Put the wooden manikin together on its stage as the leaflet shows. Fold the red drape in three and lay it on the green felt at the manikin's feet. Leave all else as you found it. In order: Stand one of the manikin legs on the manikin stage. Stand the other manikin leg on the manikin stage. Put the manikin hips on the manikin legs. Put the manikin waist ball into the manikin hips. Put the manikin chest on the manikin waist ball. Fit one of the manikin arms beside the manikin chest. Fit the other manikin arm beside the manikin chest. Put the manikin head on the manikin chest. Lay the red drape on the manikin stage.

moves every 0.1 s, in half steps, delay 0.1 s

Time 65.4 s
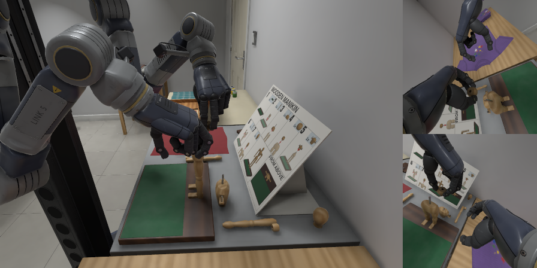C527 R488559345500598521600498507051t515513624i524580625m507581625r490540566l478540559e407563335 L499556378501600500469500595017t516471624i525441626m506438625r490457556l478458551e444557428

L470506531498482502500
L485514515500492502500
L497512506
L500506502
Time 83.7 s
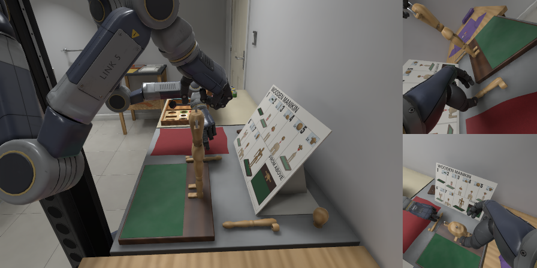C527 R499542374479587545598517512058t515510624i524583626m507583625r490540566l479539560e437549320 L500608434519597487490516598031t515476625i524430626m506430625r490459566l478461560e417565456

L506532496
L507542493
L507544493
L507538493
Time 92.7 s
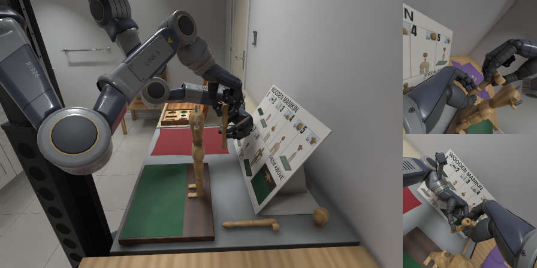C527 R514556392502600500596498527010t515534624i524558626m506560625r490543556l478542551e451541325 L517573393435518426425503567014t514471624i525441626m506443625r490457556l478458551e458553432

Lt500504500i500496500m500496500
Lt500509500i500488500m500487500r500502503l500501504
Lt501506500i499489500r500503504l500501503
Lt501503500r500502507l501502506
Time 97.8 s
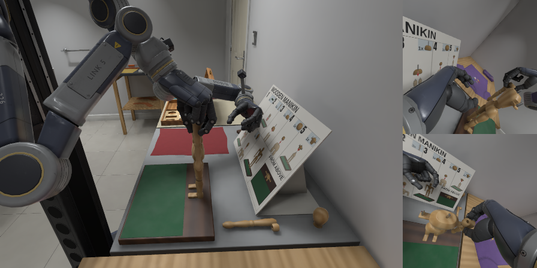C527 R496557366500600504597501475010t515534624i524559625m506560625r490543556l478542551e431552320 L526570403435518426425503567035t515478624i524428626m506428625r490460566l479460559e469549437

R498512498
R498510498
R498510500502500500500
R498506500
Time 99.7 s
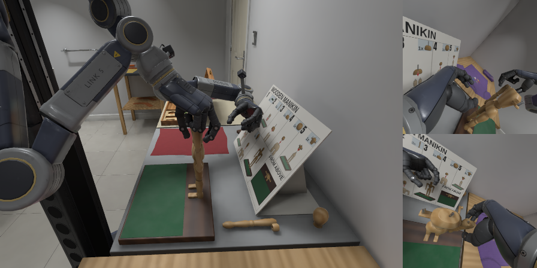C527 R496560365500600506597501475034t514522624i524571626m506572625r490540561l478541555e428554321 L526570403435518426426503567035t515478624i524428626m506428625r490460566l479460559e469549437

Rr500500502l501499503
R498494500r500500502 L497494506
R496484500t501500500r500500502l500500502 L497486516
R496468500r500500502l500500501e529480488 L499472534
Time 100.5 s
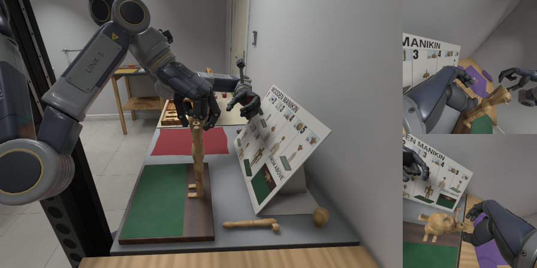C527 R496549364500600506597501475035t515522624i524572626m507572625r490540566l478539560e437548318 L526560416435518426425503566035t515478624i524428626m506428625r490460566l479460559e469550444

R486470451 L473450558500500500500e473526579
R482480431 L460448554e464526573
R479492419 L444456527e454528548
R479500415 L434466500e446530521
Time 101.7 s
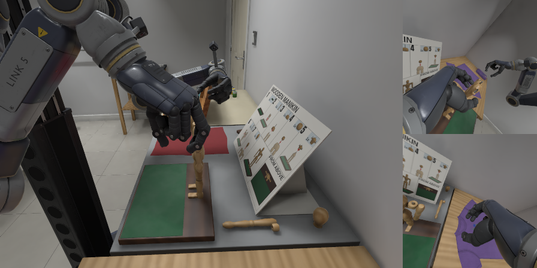C527 R489546333500600506597501475035t515522624i524572626m507572625r490540566l478539560e417552312 L501548408435518426425502567035t515478624i524428626m506428625r490460566l479460559e442563455

hold
hold
hold
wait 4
L498500502 B501504497
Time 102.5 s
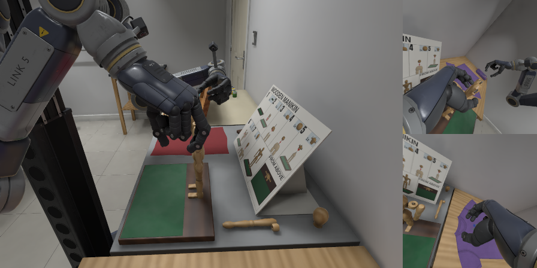C527 R489546333500600506597501475035t515522624i524572626m507572625r490540566l478539560e417552312 L501548408435518426425502566035t515478624i524428626m506428625r490460566l479460559e442563455

B505516490
B511531481
R503498512 B515542474
B515545472
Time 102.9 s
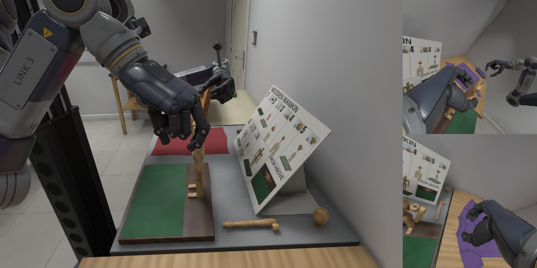C527 R491546338501600506595501470035t515522624i524572626m507572625r490540566l478539560e419552321 L507548413431519430429502570035t515478624i524428626m506428625r490460566l479460559e451563463

B513540475
L494496497 B510528483
B505512492
hold
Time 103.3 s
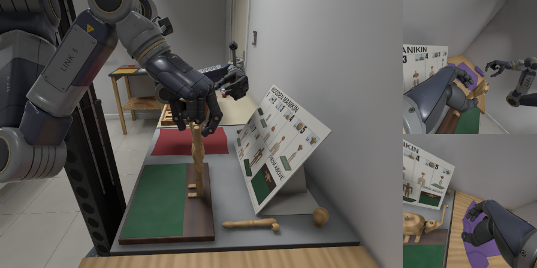C527 R496546347501600505594501465035t515522624i524572626m507572625r490540566l478539560e420552332 L516548421428518433433503574035t515478624i524428626m506428625r490460566l479460559e461563472

hold
R496500500500500500500
hold
hold
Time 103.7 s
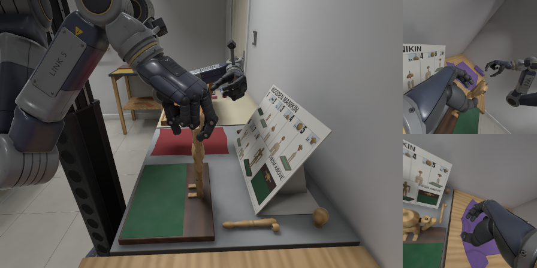C527 R494546344501600506594501465035t515522624i524572626m507572625r490540566l478539560e420552331 L514548418428518434433502574035t515478624i524428626m506428625r490460566l479460559e460563471

hold
hold
hold
R496500498
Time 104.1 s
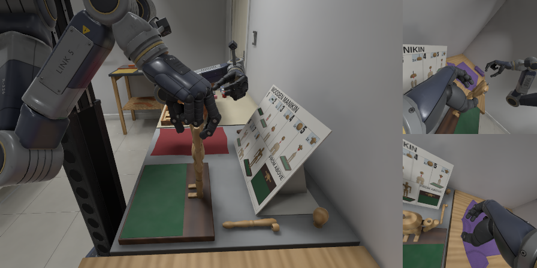C527 R494546345501600506594501465035t515522624i524572626m507572625r490540566l478539560e420552331 L514548419428518433433502574035t515478624i524428626m506428625r490460566l479460559e460563472

R498506502e502506500 L498506500e502506500
R500516502e502518500 L500518502e502518500
R500528502e502530498 L500530504e502530500
R498540502e498540500 L498540502e502538500
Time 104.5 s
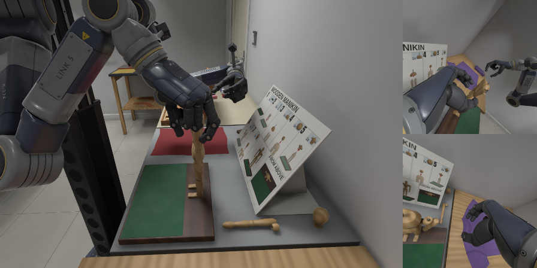C527 R495550345501600506594501465035t515522624i524572626m507572625r490540566l478539560e420556331 L514552419428518434433502574035t515478624i524428626m506428625r490460566l479460559e460567472

R496550500e495546506 L498548500e500542500
R496550500e493548509 L498550500e500542500
R498544502e498544504 L498544502e500540500
R498540502e502540500 L498540502e500540500
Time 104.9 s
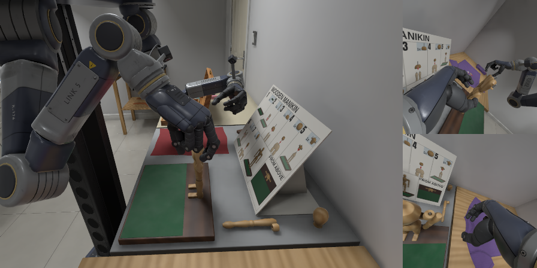C527 R494561345501600506594501465035t515522624i524572626m507572625r490540566l478539560e419566333 L514563419428518434433503574035t515478624i524428626m506428625r490460566l479460559e460576472

R498540502e502540498 L498540502e502540500
R498540502e502540498 L498540500e502542500
R498540500e502540498 L498540500e502542500
R498538500e502540498 L498538500e502542500
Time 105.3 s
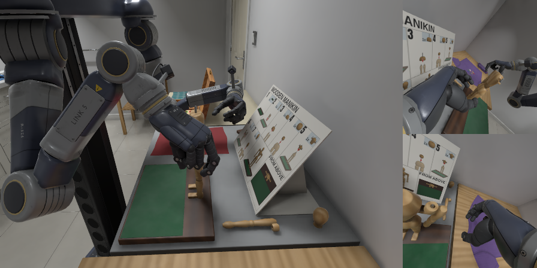C527 R494570345501600506594501465035t515522624i524572626m507572625r490540566l478539560e419575333 L514572419428518434433502574035t515478624i524428626m506428625r490460566l479460559e460585472

R498538500e504540498 L498538502e502540500
R498538502e502540498 L498538502e502540500
R498538502e502540498 L498538502e502540500
R498540502e500540500 L498540500e500540500
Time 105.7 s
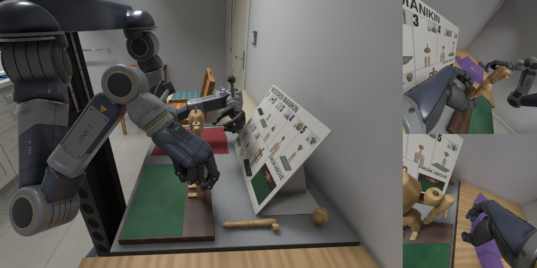C527 R494578345501600506594501465035t515522624i524572626m507572625r490540566l478539560e419582332 L514579419428518433433502574035t515478624i524428626m506428625r490460566l479460559e460592472

R498538502e502540500 L498538500e502540500
R498532500e505536494 L498532500e502540500
R498522500e511528487 L498522502e504536500
R498510500 L498510502
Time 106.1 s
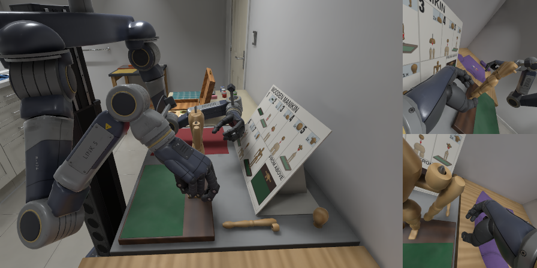C527 R494586345501600506594501465035t515522624i524572626m507572625r490540566l478539560e420592331 L514588419428518434433502574035t515478624i524428626m506428625r490460566l479460559e461603472

hold
R498500502
hold
hold
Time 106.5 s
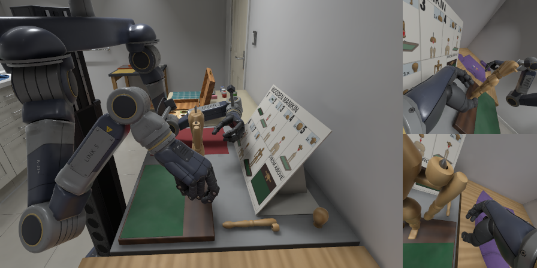C527 R494586345501600506594501465035t515522624i524572626m507572625r490540566l478539560e420592331 L514588419428518434433503574035t515478624i524428626m506428625r490460566l479460559e461603472

L501498490506504496500t500498500i500502500m500502500
L504492474511508489500t500496500
L510488449519516482500t500498500i500502500
L514486429528522474500t500495499i500503499m500502499
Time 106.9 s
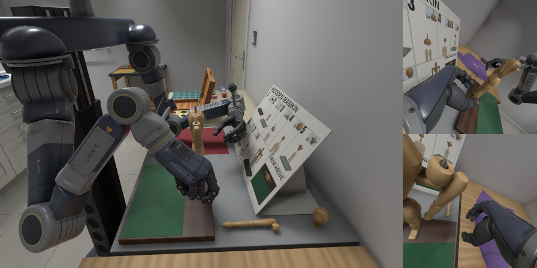C527 R494586345501600506594501465035t515522624i524572626m507572625r490540566l478539560e420592331 L516587413425529440438501578031t515475624i524430626m506430625r490460566l479460559e467602470

L517488414531524467500t500501500i500501500m500500501
L518492406531526463500m500499500
L518496402531526459500
L516502402529526457500
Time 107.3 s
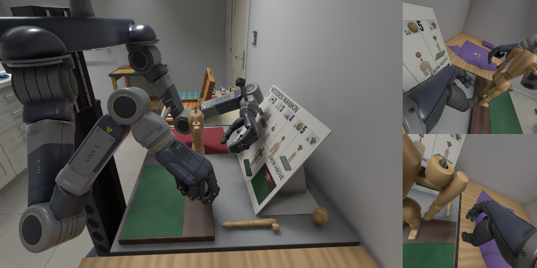C527 R494587345501600506594501465035t515522624i524572626m507572625r490540566l478539560e420592331 L520587394428560467455495589031t515476624i524431625m506430625r490460566l479460559e485592463

L514508404527526458500
L512512405524526456500
L512520407520526454500
L512528409518526454500
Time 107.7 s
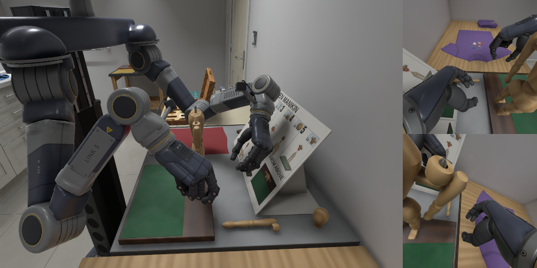C527 R494587345501600506594501465035t515522624i524572626m507572625r490540566l478539560e420592331 L524591374447585494472489595031t515476624i524431626m506430625r490460566l479460559e496579451

L511536415516526452500m500501500
L507544421514528451500
L504554433510526453500
L503558446506524455500
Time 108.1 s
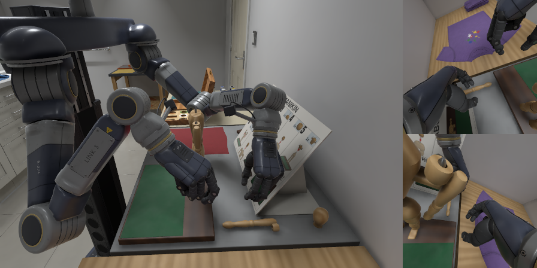C527 R494587345501600506594501465035t515522624i524572626m507572625r490540566l478539560e420592331 L528601357480597513487485598031t515476624i524431626m506430625r490460566l479460559e498569439

L501548466503518468500
L500530482502510480500
L499516494499504490500
L498506500
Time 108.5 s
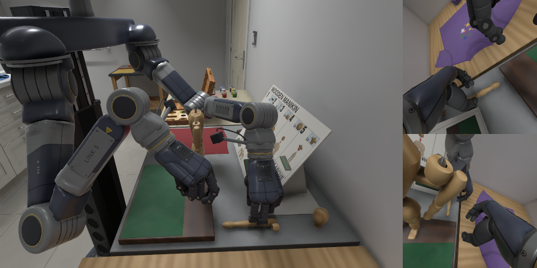C527 R494587345501600506594501465035t515522624i524572626m507572625r490540566l478539560e420592331 L529608351499599516494484598031t515476624i524431626m506431625r490460566l479460559e496569435

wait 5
L498498504
hold
hold
hold
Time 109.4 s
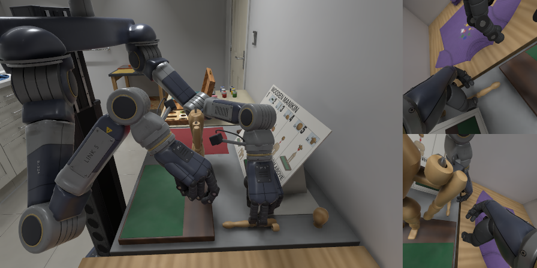C527 R494587345501600506594501465035t515522624i524572626m507572625r490540566l478539560e420592331 L529608351499599516494484599031t515476624i524431626m506431625r490460566l479460559e496570436

L499514506500502498500
L499530508
L499542510
L499544510
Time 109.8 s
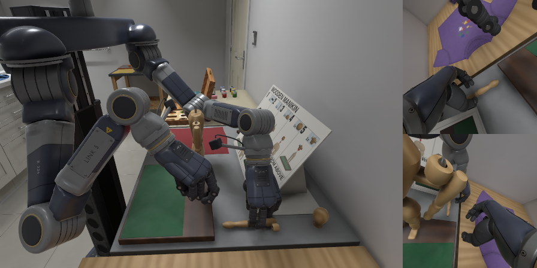C527 R494587345501600506594501465035t515522624i524572626m507572625r490540566l478539560e420592331 L529614352500599516495484599031t515476624i524431626m506431625r490460566l479460559e495572437

L499540510
L499528508
L499514506
L498506504i500499500
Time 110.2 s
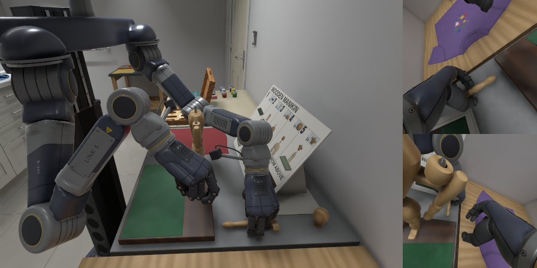C527 R494586345501600506594501465035t515522624i524572626m507572625r490540566l478539560e420592331 L529620353500599515495485599030t515476624i524431625m506431625r490460566l479460559e493574438

hold
hold
Lt500496500i500503500m500503500
Lt500495500m500504500
Li500503500m500504500
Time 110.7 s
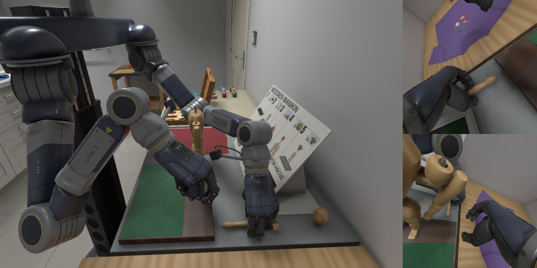C527 R494587345501600506594501465035t515522624i524572626m507572625r490540566l478539560e420592331 L529620353500599515495485599026t515473624i524433625m506433625r490460566l479460559e493574438

Lt500496500i500504500m500504500
Lt500496500m500504500
Lt500496500i500503500m500504500
Lt500496500i500504500m500504500
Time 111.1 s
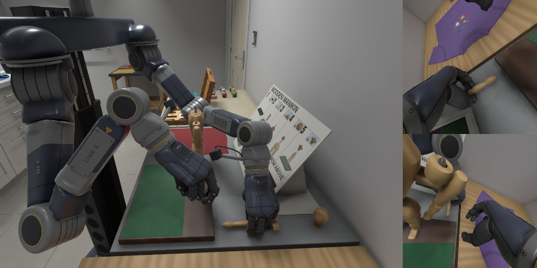C527 R494587345501600506594501465035t515522624i524572626m507572625r490540566l478539560e420592331 L530620353500599515494485599017t515469624i524436625m506438625r490460566l479460559e493575438

Lt500496500m500504500
Lt500498500i500503500m500505500
Lt500501500m500499500
Lt500494498i500501500m500502499
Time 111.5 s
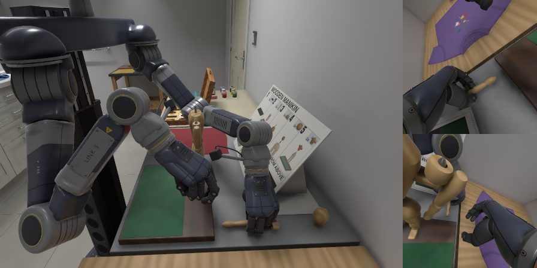C527 R494587345501600506594501465035t515522624i524572626m507572625r490540566l478539560e420592331 L530620353500599515494485599014t515468625i524439625m507440626r490460566l479460559e493575438

Lt501488496i499503499m499504498r500500497l500500498
Lt501484495i499504498m499507497
Li499505498r500500497l501500497
L498500504t501487496r500500497
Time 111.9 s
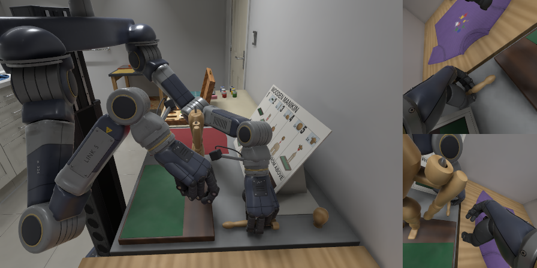C527 R494587345501600506594501465035t515522624i524572626m507572625r490540566l478539560e420592331 L529620353500599515495485599011t515466624i523439625m506440625r490460563l479460557e493575438

L498490504i499506499l501500498
L500476504r500500497l500500498
L506452499498502494500r500500497l500500498
L512440495495502492500
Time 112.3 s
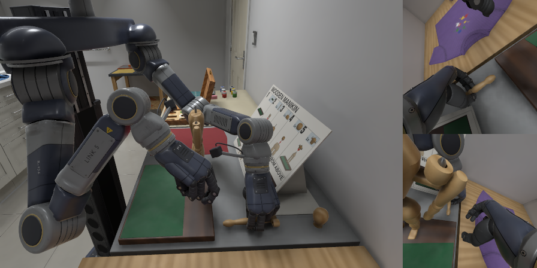C527 R494587345501600506594501465035t515522624i524572626m507572625r490540566l478539560e420592331 L530615354501599515495485599011t515466624i523439625m506440625r490460560l479460555e494574438

Re512514523 L510458497496502494500r500499497l500499498
Re522526546
Re525526554
Re524522550 L498498502t500487496r500499498l500499498
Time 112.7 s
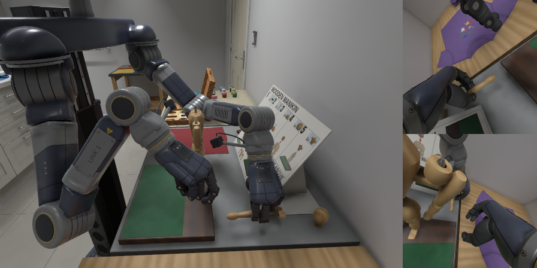C527 R494586345501600506594501465035t515522624i524572626m507572625r490540566l478539560e424596339 L532610353504599513495487599011t515466624i523439625m506440625r490459558l479459553e495572438

R498498502e522518548
Re522514546
Re520512544 Lr499498499
Re519510541
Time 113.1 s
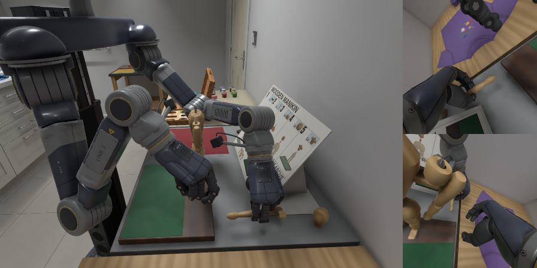C527 R494586345501600506594501465035t515522624i524572626m507572625r490540566l478539560e428600349 L532610353504599513495487599011t515466624i523439625m506440625r490458556l478459551e495572438

Re517508539
Re517506539
Re517504537
Re517502535
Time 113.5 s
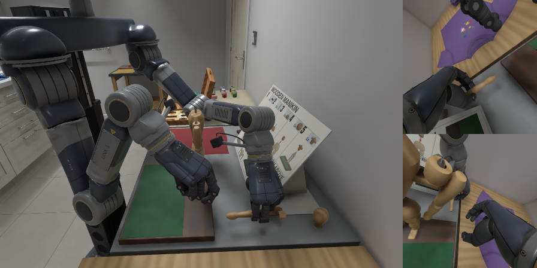C527 R494586345501600506594501465035t515522624i524572626m507572625r490540566l478539560e432601358 L532610353504599513495487599011t515466624i523439625m506440625r490457556l478458551e495572438

Re517502535
Re517500537
Re517500537
Re519498535
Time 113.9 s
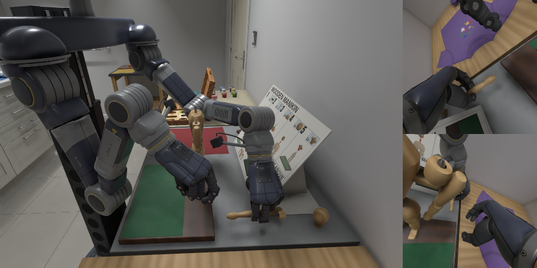C527 R494586345501600506594501465035t515522624i524572626m507572625r490540566l478539560e435601366 L532610353504599513495487599011t515466624i523439625m506440625r490457556l478458551e495572438

Re519496535
Re519494537
Re519494537 L500496502
R498488502 L512476497493500493500
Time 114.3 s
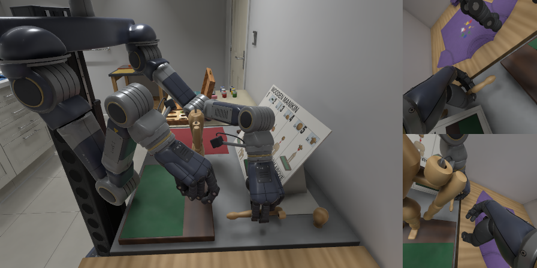C527 R494586345501600506594501465035t515522624i524572626m507572625r490540566l478539560e439600374 L532610353504599513495487599011t515466624i523439625m506440625r490457556l478458551e495572438

R502472500498504500500e549476536 L527450492489502483500
R504460498498506498500e584448587 L535438489486504479500
R502456506500504500500e598422614 L531442491486506479500
R501452510500504502500e586412593 L528450494488506481500
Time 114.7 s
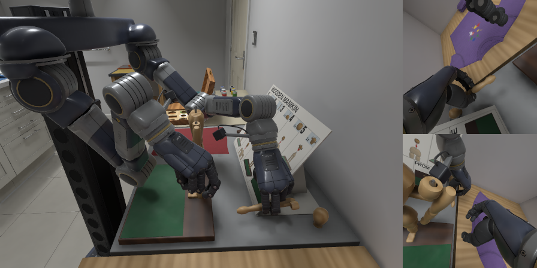C527 R495579344502600506593500462035t515522624i524572626m507572625r490540566l478539560e455590389 L539599350518598504497497600011t515466624i523439625m506440625r490457556l478458551e497570439

R503444508498504502500e572414564 L525452492489504483500
R506428503498506502500e570402550 L529442490486506477500e515486509
R508408503498510502500e568386542 L537426487483508469500
R512396505496512500500e556378539 L537414489481510465500
